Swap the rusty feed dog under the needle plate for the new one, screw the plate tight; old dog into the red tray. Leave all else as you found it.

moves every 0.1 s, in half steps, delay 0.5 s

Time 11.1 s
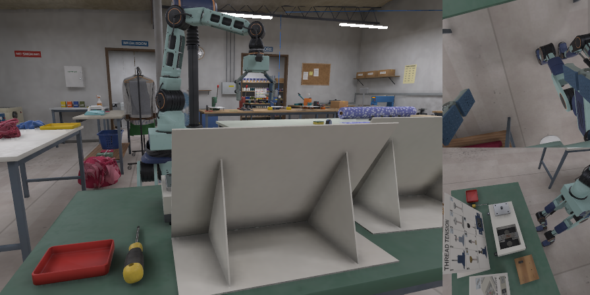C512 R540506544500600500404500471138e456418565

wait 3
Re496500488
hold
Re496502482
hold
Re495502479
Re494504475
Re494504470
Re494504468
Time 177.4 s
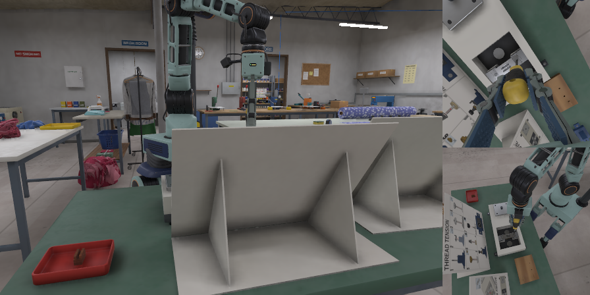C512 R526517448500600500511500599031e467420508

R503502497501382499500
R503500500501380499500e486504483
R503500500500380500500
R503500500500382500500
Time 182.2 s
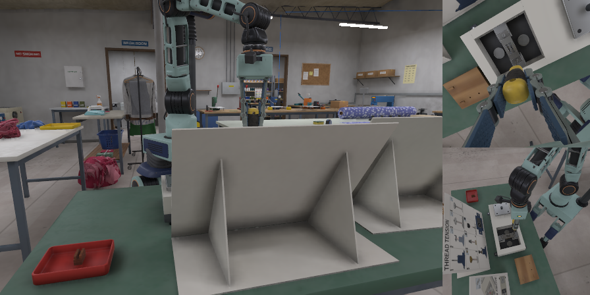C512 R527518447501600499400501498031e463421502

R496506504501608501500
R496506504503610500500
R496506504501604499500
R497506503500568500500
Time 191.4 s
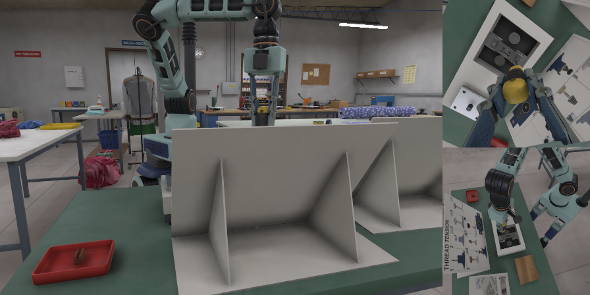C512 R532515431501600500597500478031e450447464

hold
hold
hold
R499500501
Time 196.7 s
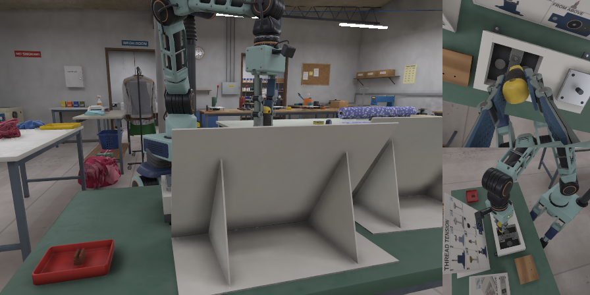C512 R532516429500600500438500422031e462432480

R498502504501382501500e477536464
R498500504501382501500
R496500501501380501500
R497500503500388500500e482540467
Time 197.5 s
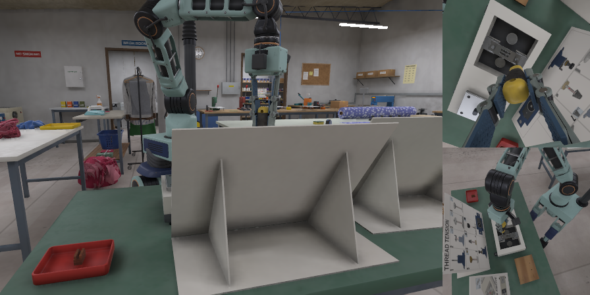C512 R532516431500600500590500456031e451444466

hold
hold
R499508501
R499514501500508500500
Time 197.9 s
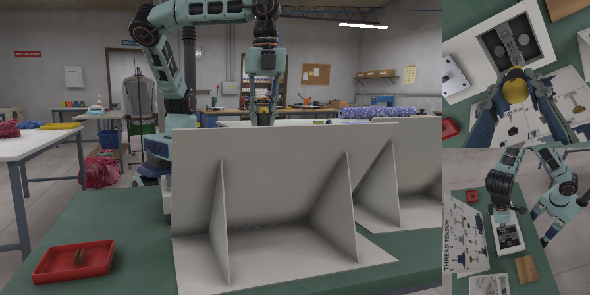C512 R532516431500600500600500508031e449450462

R503512500500548500500
R504508499500594500500
R504506499500616500500e518464530
R503506497500620500500
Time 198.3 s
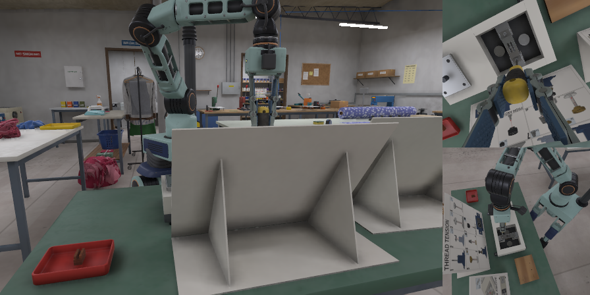C512 R532516431500600500600500508031e449450462

R504506496500618500500
R504506496500620503500e528470532
R502506496500620503500
R499506496499620501500
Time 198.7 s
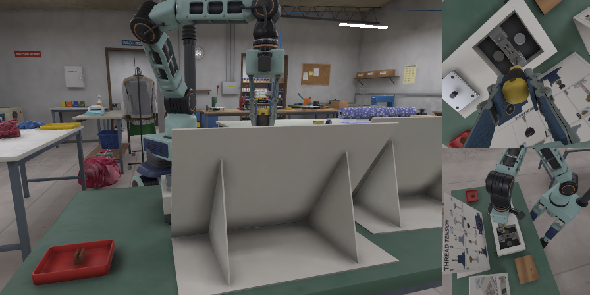C512 R532517431500600500596500474031e450446465

R497506497499620501500e523476530
R499506496500622503500
R497506497501622501500
R496506498499622501500e523482525
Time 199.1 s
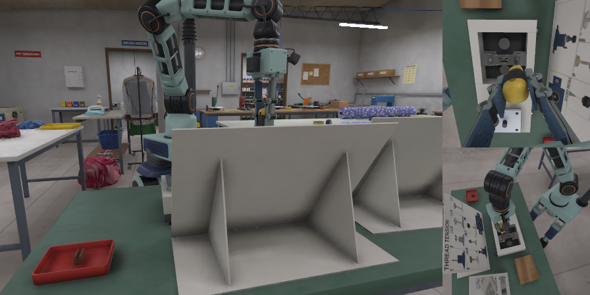C512 R533517430500600500529500404031e457437473

R494506500499620501500
R496506498501620501500
R494506500501620501500
R494506503500622503500
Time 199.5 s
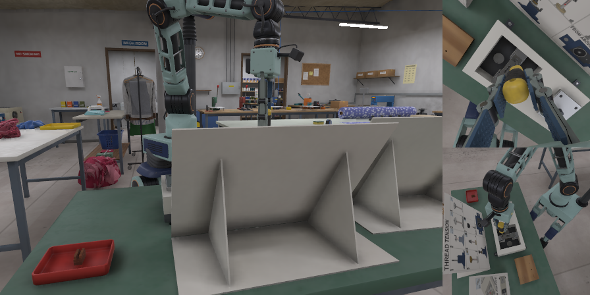C512 R533517429501600500454500411031e460434478

R496506504499620501500e516490520
R496506504501618501500
R496506504501618501500
R497506506501620501500
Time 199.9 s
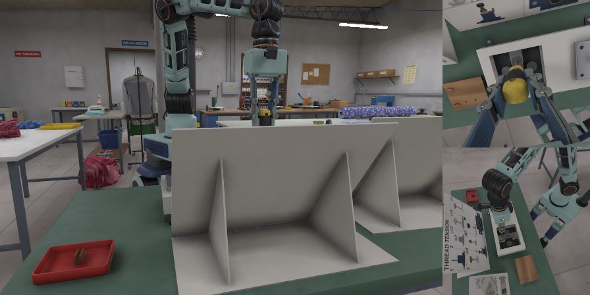C512 R532517429501600500402501481031e465430484

R498506507500622500500
R500506506500610500500e511496512
R501496504501572501500
R501488501501518501500
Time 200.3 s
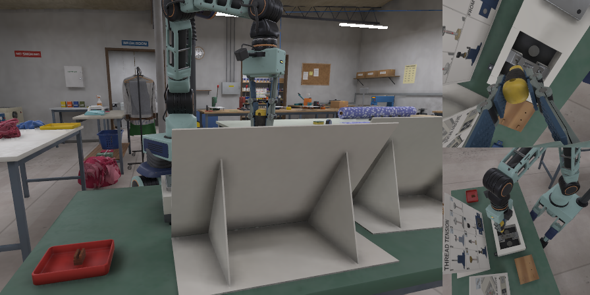C512 R531517429501600500424501565031e469427489

R500488500500456500500
R500494497500406500500
R500500494500386500500
R503500494500382500500e484508477
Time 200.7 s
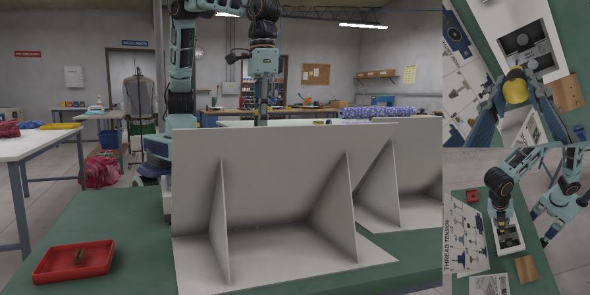C512 R530517430501600500501500600031e472426493

R503500497500380500500
R503500497501382501500
R504500499503382500500
R504502499501382499500e481514474
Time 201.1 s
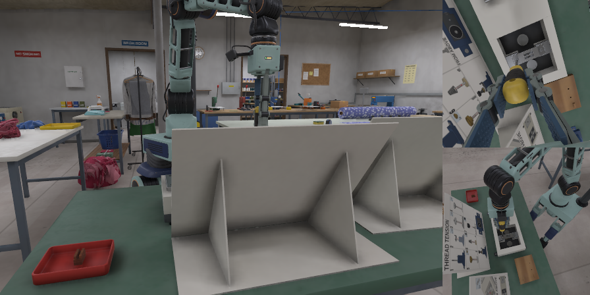C512 R530516430500600500466500594031e471426492

R504500499500382500500
R504500502500382500500
R506500503500380500500e479516473
R503502503500382500500
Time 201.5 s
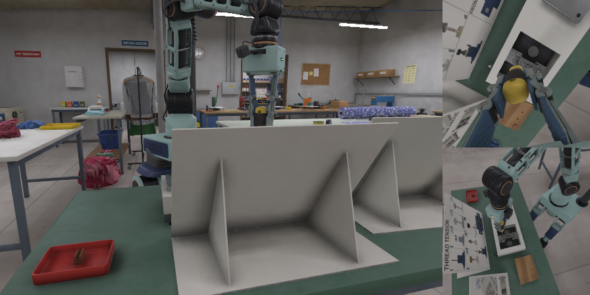C512 R531516429500600500410500543031e468428488

R503500503500380500500
R504500504501380501500e477522467
R503500506501380501500
R498502504503380500500
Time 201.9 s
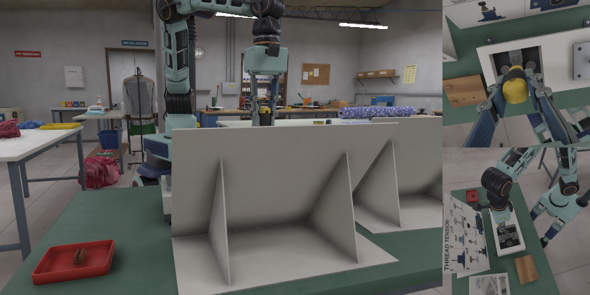C512 R532516429500600500410500456031e465430483

R497502506501382499500e474528467
R498500504500382500500
R497500503500380500500e475534465
R498500504500380500500
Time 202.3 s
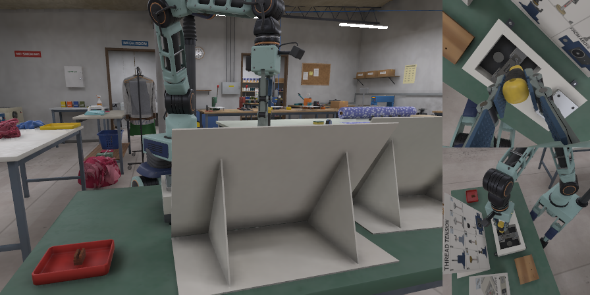C512 R533516430500600500477500403031e460434477

R496502501500382500500
R496500501501390501500e484540466
R497500500501430501500
R500500500500476500500
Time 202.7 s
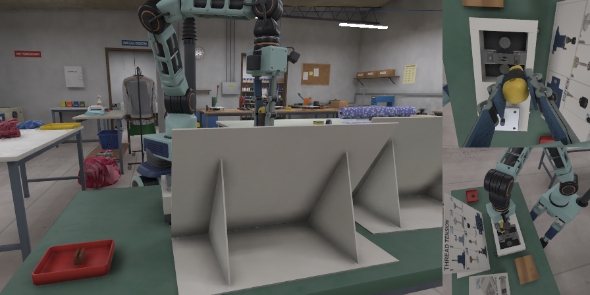C512 R532516431500600500562500421031e454440470

R501500501500496500500
hold
hold
R500506500
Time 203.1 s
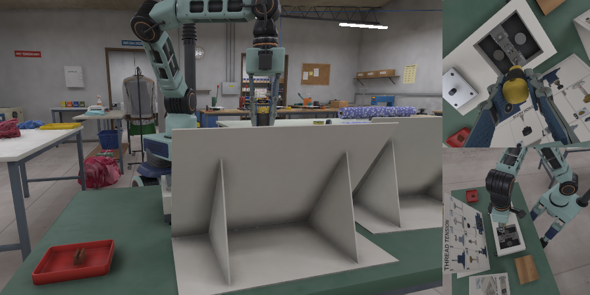C512 R532516431500600500600500497031e450448463

R499514501499508499500
R501512501499550499500
R503506500500594500500
R506508497500616500500e520468530
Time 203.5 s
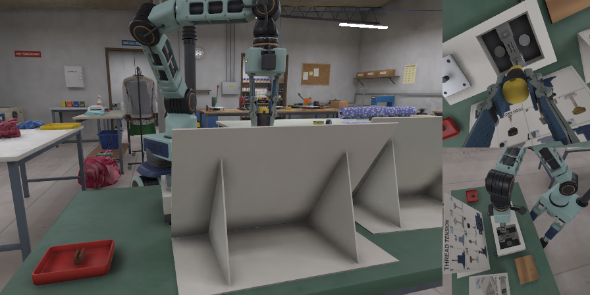C512 R531516431500600500600500509031e449449462

R504508496500622500500e522468529
R502508496500620500500e523468530
R502508496500622500500e526468533
R502508496500622500500e528470532
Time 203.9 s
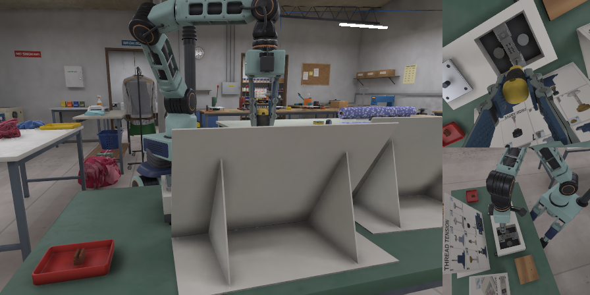C512 R532517431501600500599499484031e450445465

R502508496500622503500e529474530
R500508494501622501500e528476529
R499508496500618500500e525478529
R496508498500618500500e523480527
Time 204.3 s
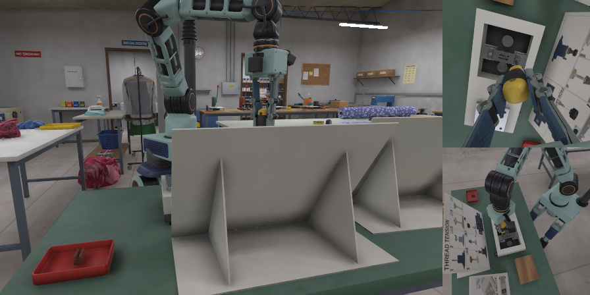C512 R532517431501600500559500419031e454440470

R496508498501620501500e525484526
R496508498501620501500e523486525
R494508500501622501500e522488523
R494508500501620501500e521488522
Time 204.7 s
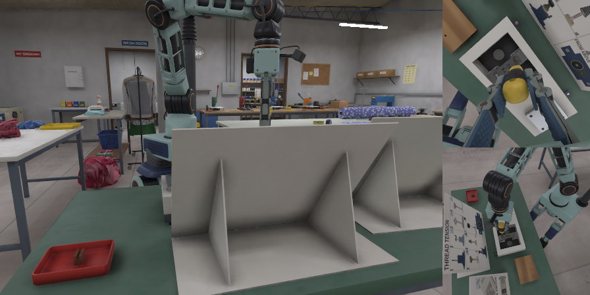C512 R533517430501600500473500404031e459434477

R494508503501622501500e521488522
R496508504501620501500e519490520
R496508504501620501500e518492519
R496508504501622501500e517492517
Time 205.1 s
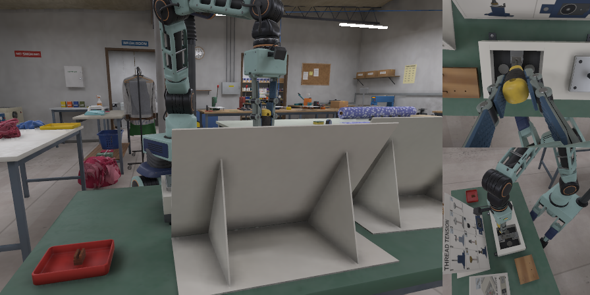C512 R532517429501600500408501460031e464431483

R497508506501622501500e515494516
R498508507501622501500e515494516
R500506506501612501500e515496513
R500496503501572501500
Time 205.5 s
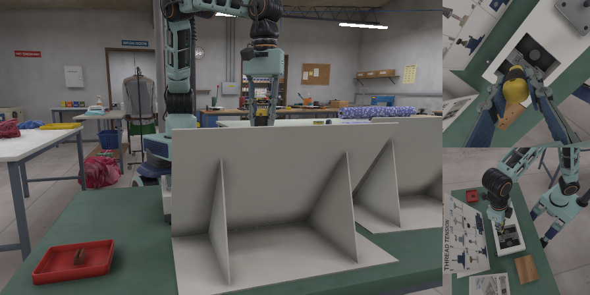C512 R531517429501600500417501556031e469427489

R500488503501518501500
R500488500500454500500
R502494496500406500500
R500500494500384500500
